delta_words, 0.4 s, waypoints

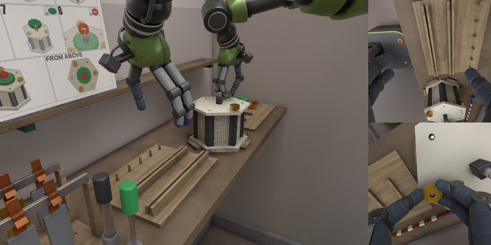R 136 212 796, -3 100 -2, -81 -3 -59, 14, tips 0 -15 144, 12 16 146, -12 17 146. L -48 149 449, 15 98 15, -72 0 69, 99, tips 0 59 146, 12 -58 147, -12 -57 147. Base. Camera 351, -1 36 93, 100 3 0

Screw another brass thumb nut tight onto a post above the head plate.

R near 2 tipnear 1 cw 61 close 14t500526485i500478490m500476489 L right 0 open 1t500500500i500500500m500500500 B500500500
